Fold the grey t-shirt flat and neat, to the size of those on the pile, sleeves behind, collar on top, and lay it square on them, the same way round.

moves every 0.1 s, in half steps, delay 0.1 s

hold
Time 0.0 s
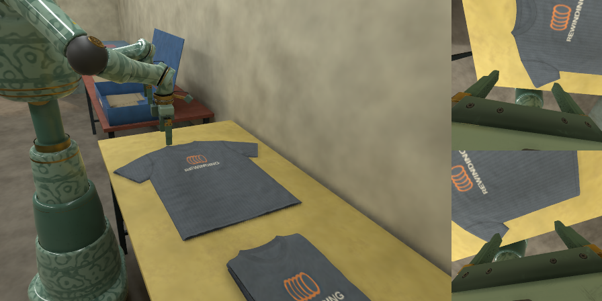C526 R449619506499600500535501406110e416538447 L416612590500600500535500406110e344566586

hold
Le500500518
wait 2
R498498500
hold
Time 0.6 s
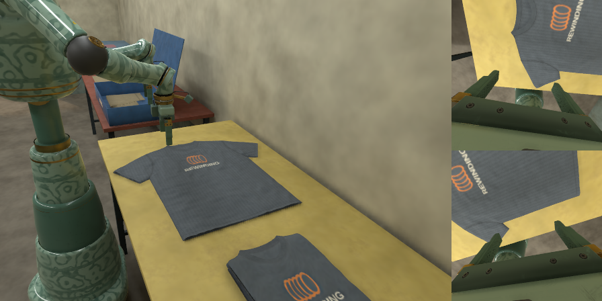C526 R449619507499600500535501406110e416538447 L417612590500600500535500406110e344566589

hold
L498498500
hold
B498496501
B496491503
B494485505
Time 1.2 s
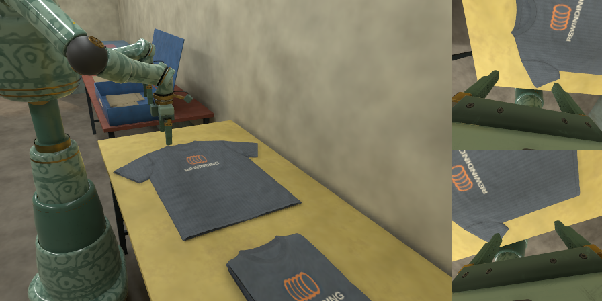C526 R449619506499600500535500406110e417538445 L416612589500600500535500406110e344566587

B491480506
B489475507
B487472508
B486469510
B485465511
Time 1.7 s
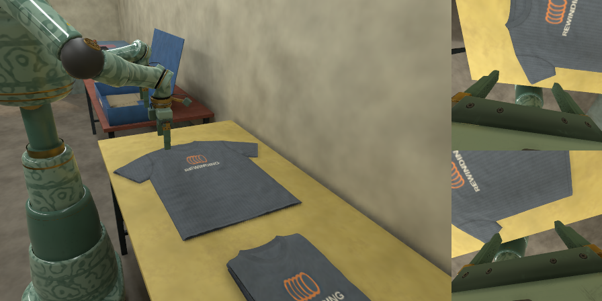C526 R448619495499600500538501407110e418538432 L414612577500600500538500407110e341566572

B484463511
B483463511
B483463511
B484463511
B485465511
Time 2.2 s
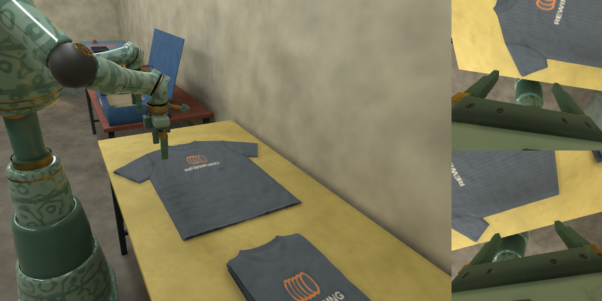C526 R449619477499600500542501409110e421538413 L410612558500600501542500409110e338566549

B486467510
B487470509
B489474508
B491479506
B493484505
